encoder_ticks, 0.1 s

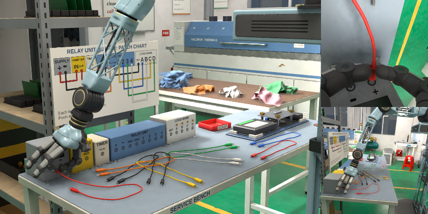R joints -27 85 14 72 17 1 -88, 715 528 47, 23 37 -90, -16 93 35, 4, tips 0 -16 158, 30 97 176, 0 11 161, -30 94 177. Torso joints 849. Base. Camera -629 1092 571, 78 -59 -21, -61 -79 -1
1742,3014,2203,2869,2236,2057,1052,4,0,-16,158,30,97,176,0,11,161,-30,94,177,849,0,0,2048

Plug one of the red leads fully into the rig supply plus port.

1741,3014,2202,2863,2236,2061,1053,0,0,-6,151,30,98,176,0,-5,151,-30,94,177,849,0,0,2048
